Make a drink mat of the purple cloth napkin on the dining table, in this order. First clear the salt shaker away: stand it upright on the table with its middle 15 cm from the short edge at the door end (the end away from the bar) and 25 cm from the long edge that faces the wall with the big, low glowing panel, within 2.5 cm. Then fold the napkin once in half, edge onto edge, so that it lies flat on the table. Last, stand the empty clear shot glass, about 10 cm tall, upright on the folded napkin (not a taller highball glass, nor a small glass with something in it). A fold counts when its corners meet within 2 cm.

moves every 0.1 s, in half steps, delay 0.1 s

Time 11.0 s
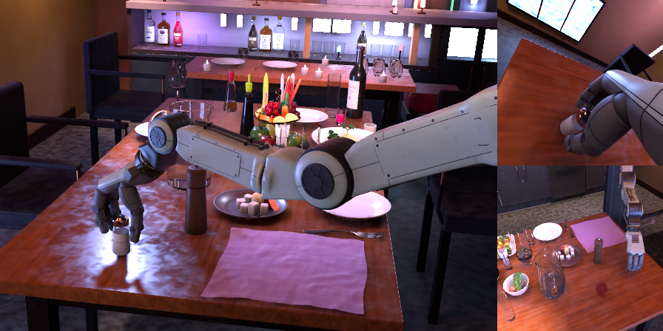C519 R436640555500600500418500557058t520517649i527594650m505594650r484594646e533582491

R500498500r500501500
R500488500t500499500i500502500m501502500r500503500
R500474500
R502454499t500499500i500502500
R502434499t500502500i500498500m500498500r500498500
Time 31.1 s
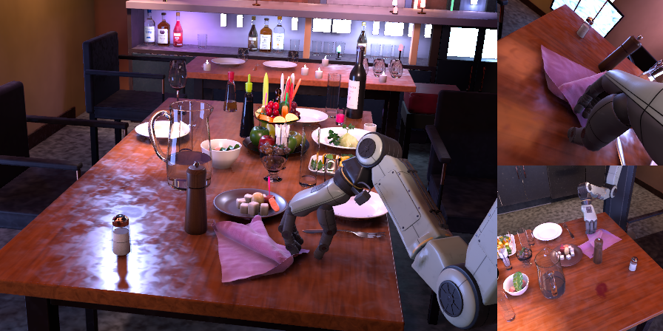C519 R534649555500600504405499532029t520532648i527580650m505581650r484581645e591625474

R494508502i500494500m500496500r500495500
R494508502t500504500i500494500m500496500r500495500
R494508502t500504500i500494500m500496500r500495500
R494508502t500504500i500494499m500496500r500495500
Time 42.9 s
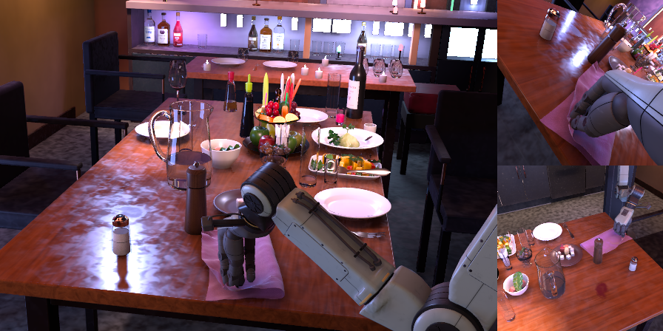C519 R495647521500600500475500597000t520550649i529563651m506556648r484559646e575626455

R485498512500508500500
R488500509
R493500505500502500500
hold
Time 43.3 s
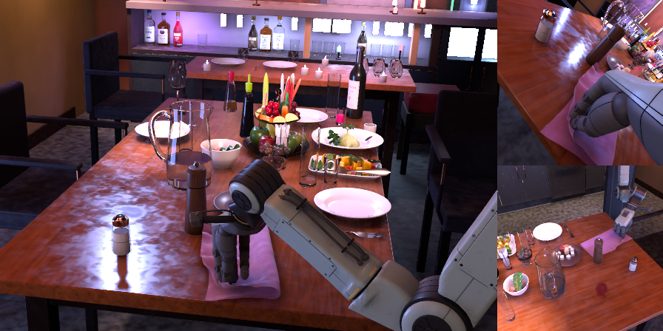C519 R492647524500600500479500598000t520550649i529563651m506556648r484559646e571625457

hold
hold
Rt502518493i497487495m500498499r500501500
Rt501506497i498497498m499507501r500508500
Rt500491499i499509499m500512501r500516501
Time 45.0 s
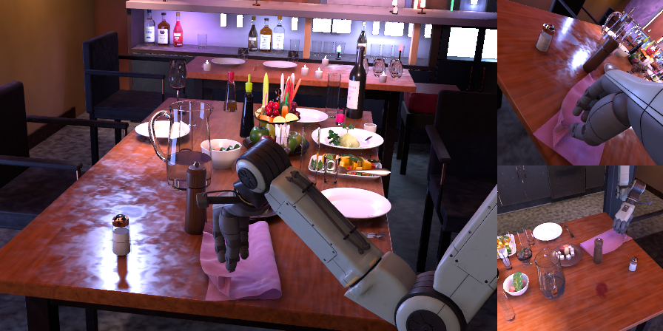C519 R493638524500600500471500596014t520540648i527573650m505573650r484571646e570624459

R524498506500466500500t500505498i500497499m500498499r500502500
R521500505500470500500t499496501i500501501m500500501
R516500503500476500500
R509500501500486500500
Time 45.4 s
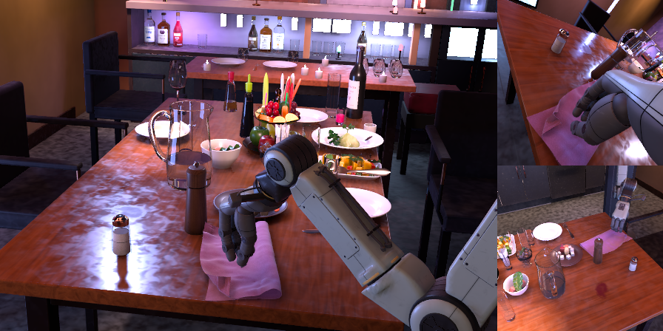C519 R498638525500600500449500586009t520543648i527571650m505571650r484572646e576626459

R504500501500494500500
hold
hold
hold
R501504502500494500500t500503500i500496499m500496499r500496500
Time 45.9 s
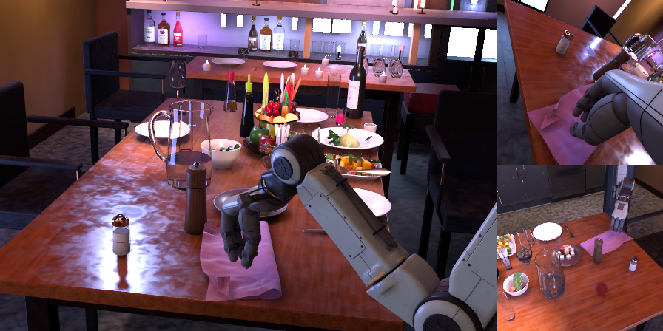C519 R499638525500600500445500583012t519541649i527572650m505572650r484572646e578626459

R499508504500484500500t500503499i500497499m500498499
R500514506500476500500t501510497i500494498m500497498
R502520506500470500500t500502500i500498500m500499500
R502526506498470501500t500503500i500499500m500499500
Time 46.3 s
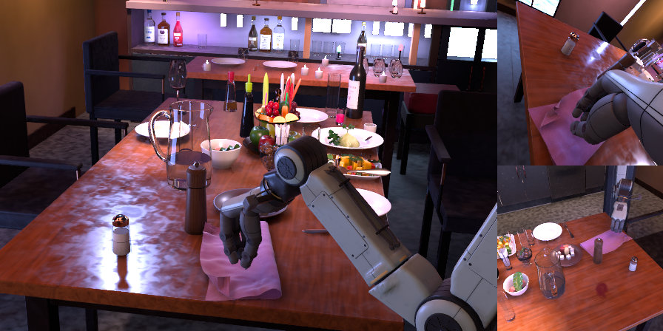C519 R499639526500600501436500577004t520545647i527568649m505569649r484569646e579626459

R499530504498474501500t501508498i500496499m500497500
R498532501500486500500t500498501i500501501m500500501
R496530495t500499500i500501500m500501500
R486518484501500502500t499495502i500502501m500501501
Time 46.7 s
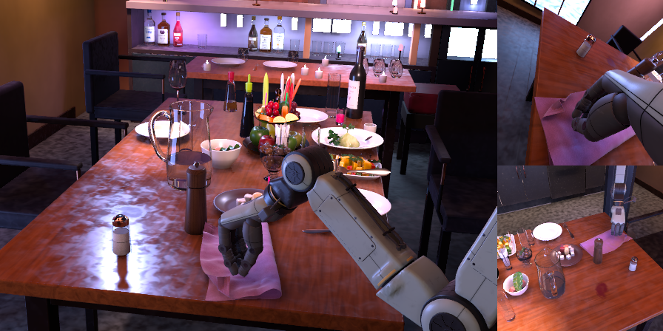C519 R499646527500600500423501564000t520550647i527566649m505567649r484568646e582627460

R477506472
R471500468
R472500470
R470500470
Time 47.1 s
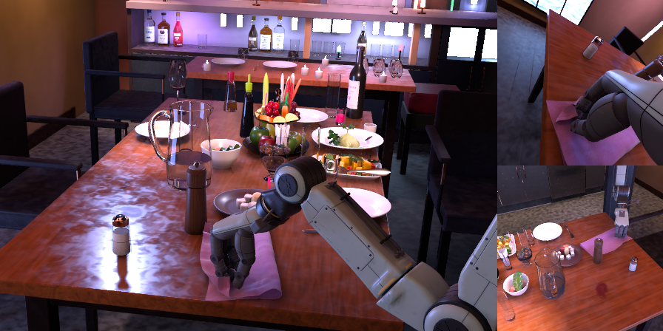C519 R494648522500600500423500564004t519545649i527568650m505568650r484568646e581627457

R470498470
R470498470
R472494474
R481478483
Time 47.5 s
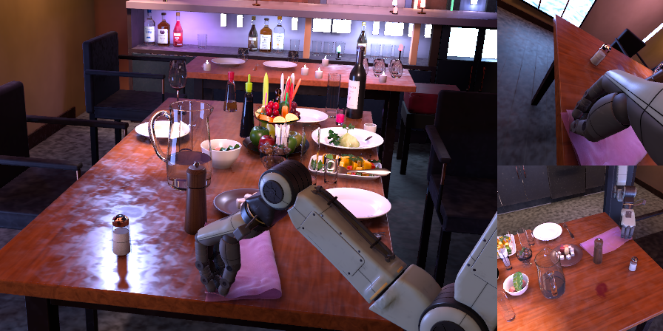C519 R488648515500600500423500564004t519545649i527568650m505568650r484568646e579627456

R495462498
R504458518
R511462536500504500500
R517472553500506500500
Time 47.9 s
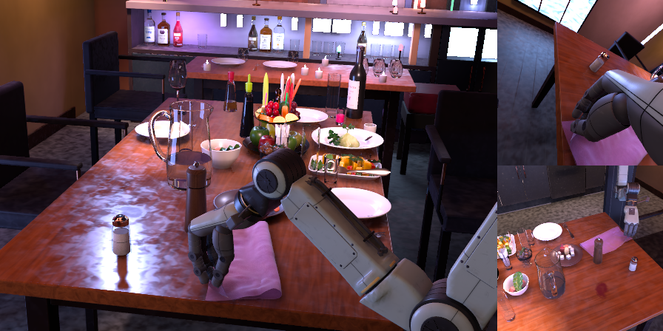C519 R486641515500600500423499564004t519545649i527568650m505568650r484568646e575626458

R521484563500506500500
R517490553500504500500
R510494535499504498500
R504496516
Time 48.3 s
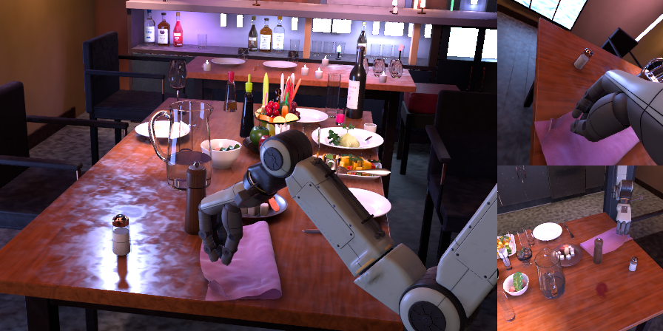C519 R490637527500600500426500567004t519545649i527568650m505568650r484568646e573624464

hold
hold
R498508494499498496500
R497518491497498492500
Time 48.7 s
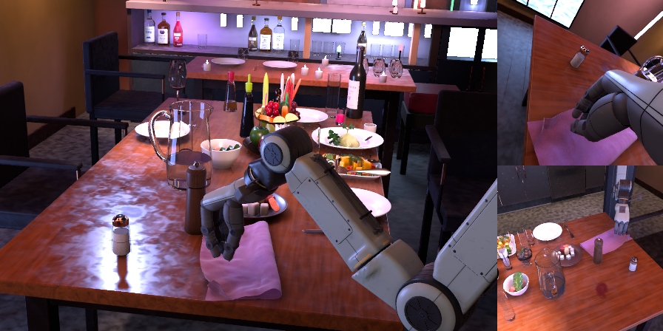C519 R490637529500600500426500568004t519545649i527568650m505568650r484568646e572623465

R494532483495496485500
R494542477493494481500
R495540474495496485500
R496532472497498492500
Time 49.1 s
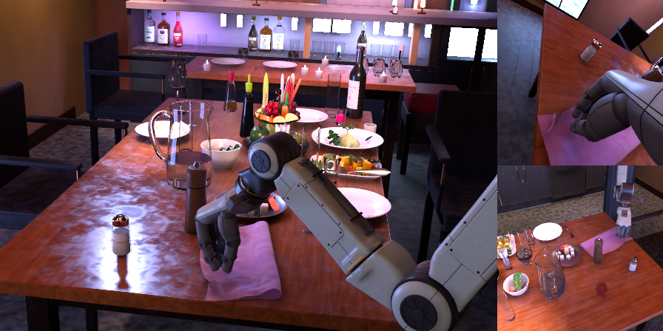C519 R489643525510599496425510565004t519545649i527568650m505568650r484568646e570622465

R499520468
R500510466
R500504466
R499502467
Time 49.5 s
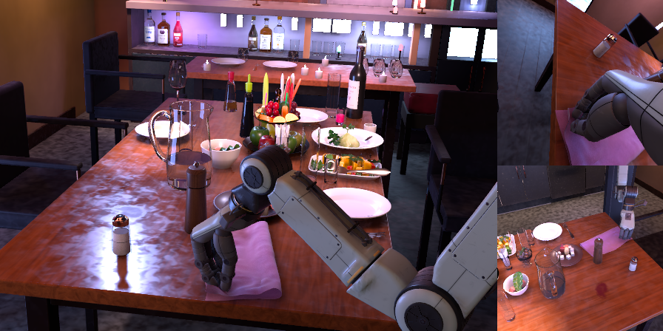C519 R489648517514599495425514564004t519545649i527568650m505568650r484568646e572624460

R500506477
R502508487
R500496494
R500482500
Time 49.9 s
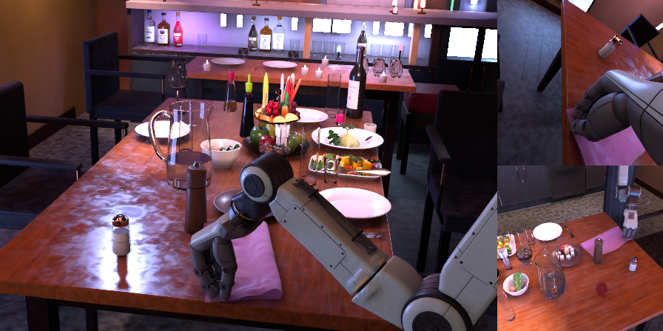C519 R489649513514599495425513564004t519545649i527567650m505568650r484568646e573625459

R502464510
R506458521501502502500
R510468545501504504500
R516482569501504504500
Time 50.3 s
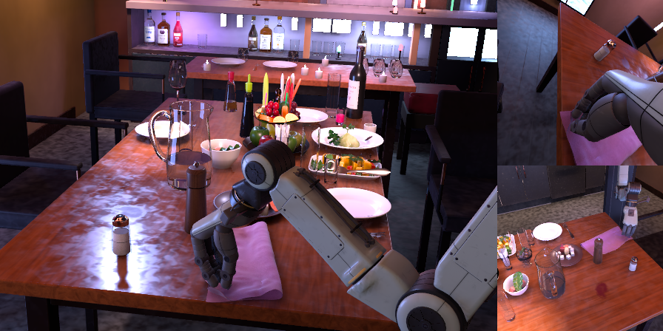C519 R489643515513599495425513565004t519545649i527568650m505568650r484568646e571624461

R521492582502504506500
R521494588503504508500
R522494590503506508500
R522494590505506507500
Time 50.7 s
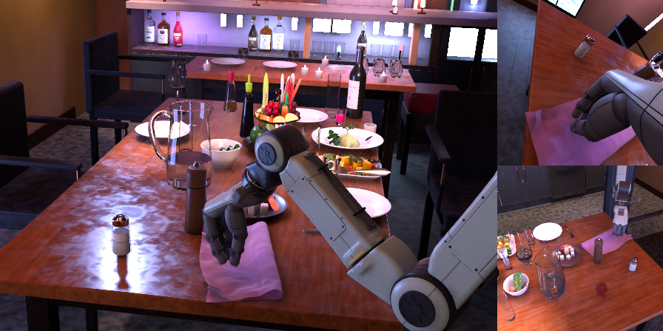C519 R493640532509600496426509567004t519545649i527568650m505568650r484568646e571622468

R522494590505506507500
R521494588505506507500
R522494584505506507500
R518494574504504505500
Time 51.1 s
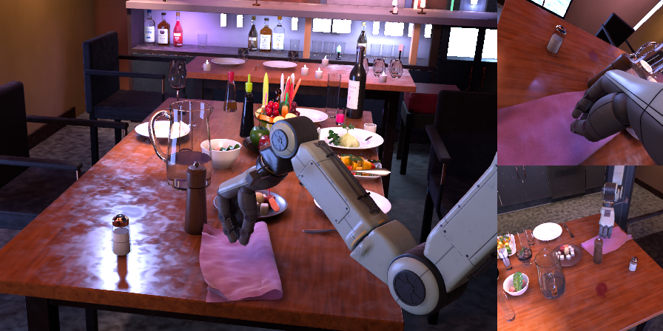C519 R499638554503600498430503571004t519545649i527568650m505568650r484568646e572618479

R513494555503502503500
R508498533501502504500
hold
R501500502
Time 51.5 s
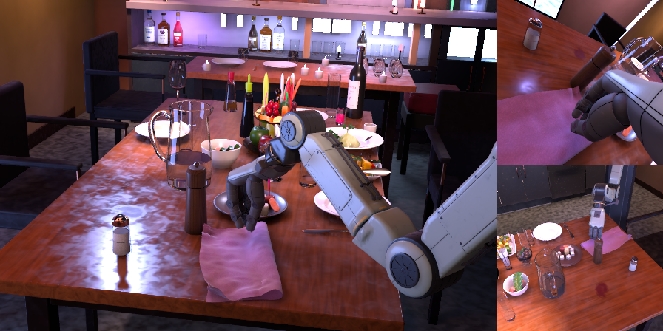C519 R502638565500600499431500572004t519545649i527568650m505568650r484568646e572616483

hold
R500500500
R501500502
R503506509
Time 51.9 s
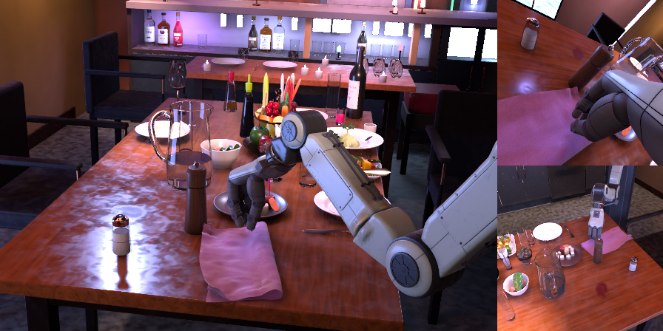C519 R502638565500600500431500572004t519545649i527568650m505568650r484568646e572616483

R505514519
R508526533
R509536542
R508540529
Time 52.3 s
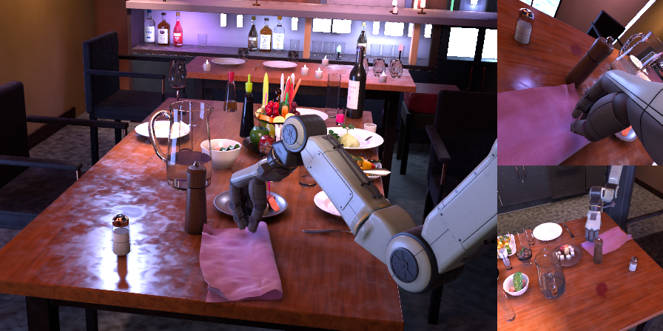C519 R503642570500600499431500572004t519545649i527568650m505568650r484568646e572615485

R507536512
R512522504
R520506503
R523494504
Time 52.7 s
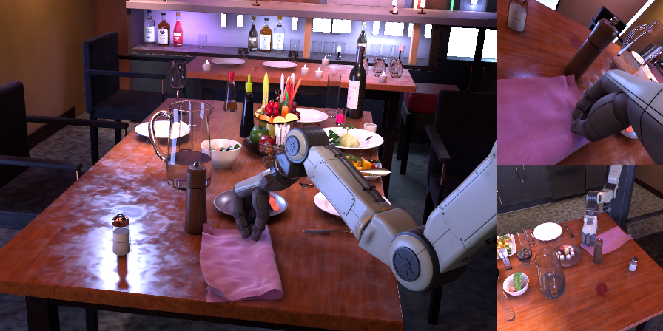C519 R505648574500600500431500572004t519545649i527568650m505568650r484568646e574615486

R518484504
R506466500500502500500
R495452493500504500500
R477456478502508499500
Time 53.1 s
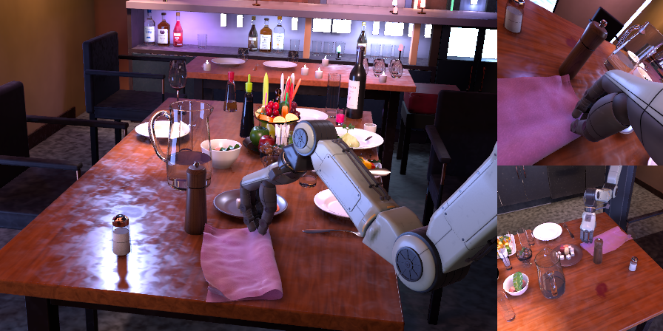C519 R508641574499600500432500573004t519545649i527568650m505568650r484568646e575615486

R462470467500514500500
R466482470499512498500
R475490479499508498500
R488496490
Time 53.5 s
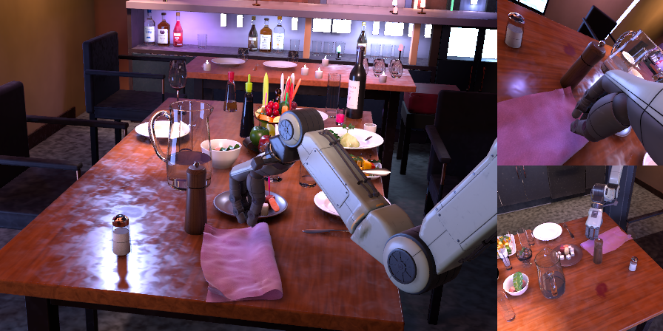C519 R501637568500600500439500579004t519545649i527568650m505568650r484568646e570615484

hold
hold
hold
R505508507500498500500
R511516517500492500500
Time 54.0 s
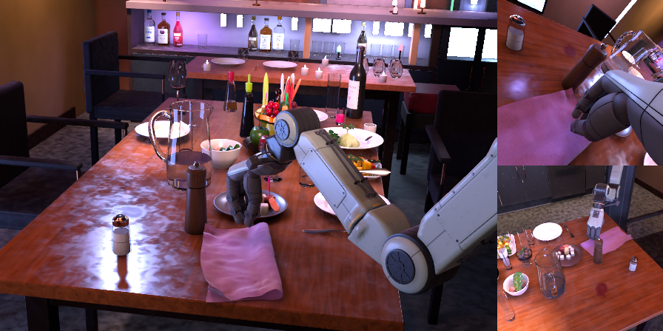C519 R501637567500600500439500579004t519545649i527568650m505568650r484568646e570615484

R518530527500488500500
R522538530501486502500
R516542522501490502500
R510540509500496500500
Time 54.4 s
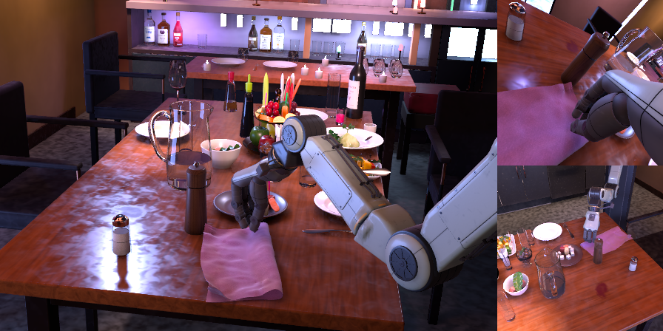C519 R504643572500600500433500574004t519545649i527568650m505568650r484568646e573615486

R514526503
R520508503
R525500504
R525496504
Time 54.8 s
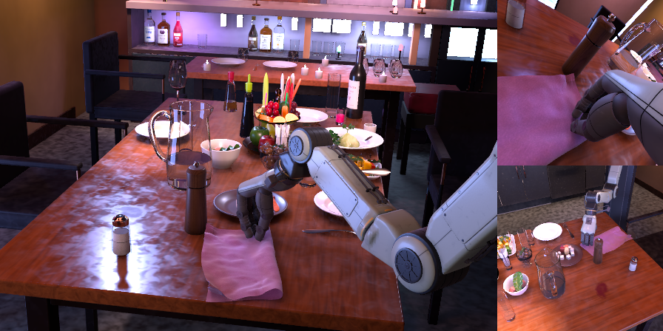C519 R507648574500600500431500573004t519545649i527568650m505568650r484568646e575616486

R517480505
R506462500
R493454486500504500500
R482460468500508500500
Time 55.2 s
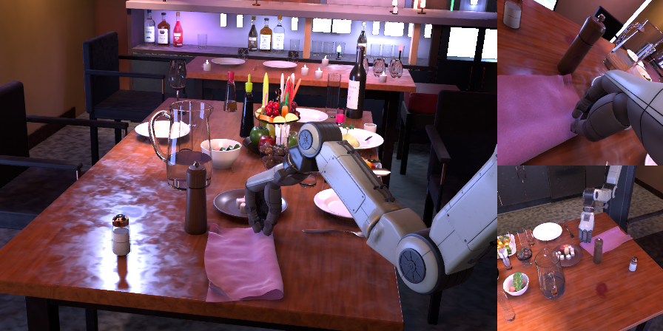C519 R511643574500600500432500573004t519545649i527568650m505568650r484568646e576616486

R471472449500514500500
R464484441499516498500
R470490451499514498500
R482494468500508500500
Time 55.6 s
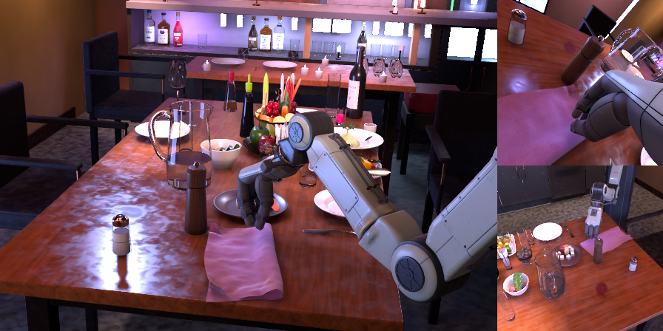C519 R505637565500600500438500579004t519545649i527568650m505568650r484568646e573617481

R493498486498504501500
hold
R499500503500500500500
hold
